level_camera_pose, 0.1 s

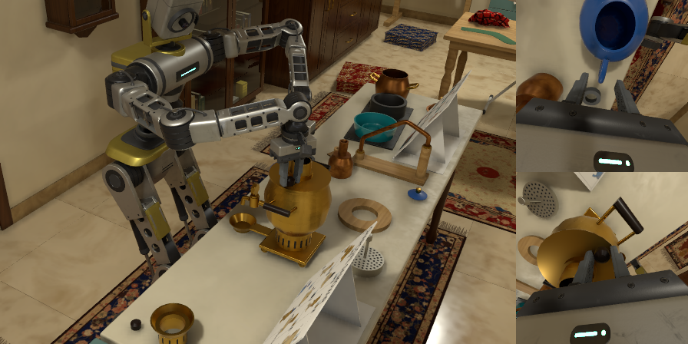R 126 788 1252, 0 100 0, -87 0 -49, 31. L 180 962 1715, 0 100 1, -88 -1 47, 48. Base. Camera 1056, 3 52 85, 100 -5 0
R532697563500600500413500451031 L545741679500600501412499547048 B500500500

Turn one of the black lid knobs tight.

R532697563500600500446500416031
